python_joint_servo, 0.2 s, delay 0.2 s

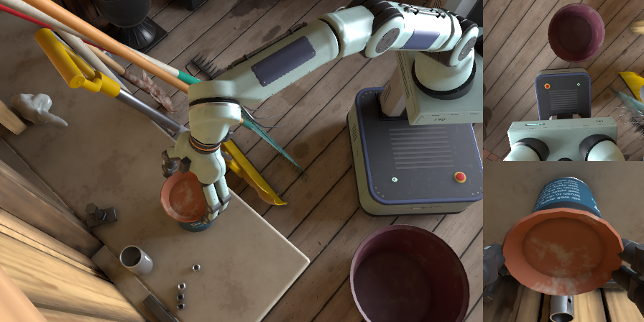R joints 48 30 -10 43 -26 84 -125, 462 -874 1070, 24 -25 -94, 74 68 0, 110, tips 0 -70 177, 15 60 178, -15 64 178. L joints -47 42 -19 33 -73 158 51, 532 -27 1282, 0 0 -100, 0 -100 0, 152, tips 0 92 177, 15 -91 178, -15 -91 178. Torso joints 433. Camera 769 -769 1990, -38 1 -93, 4 100 -1
right.servo_j([0.842, 0.521, -0.179, 0.750, -0.460, 1.472, -2.180])
right.gripper.move(0.110)
right.move_thumb(0.000, -0.070, 0.177)
right.move_index(0.015, 0.060, 0.178)
right.move_middle(-0.015, 0.064, 0.178)
left.servo_j([-0.829, 0.740, -0.340, 0.582, -1.281, 2.761, 0.891])
left.gripper.move(0.152)
left.move_thumb(0.000, 0.092, 0.177)
left.move_index(0.015, -0.091, 0.178)
left.move_middle(-0.015, -0.091, 0.178)
torso.move(0.433)

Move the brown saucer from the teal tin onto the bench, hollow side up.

right.servo_j([0.817, 0.532, -0.191, 0.675, -0.496, 1.557, -2.196])
right.gripper.move(0.094)
right.move_thumb(0.000, -0.056, 0.177)
right.move_index(0.015, 0.051, 0.179)
right.move_middle(-0.015, 0.052, 0.178)
left.servo_j([-0.828, 0.740, -0.340, 0.582, -1.281, 2.761, 0.891])
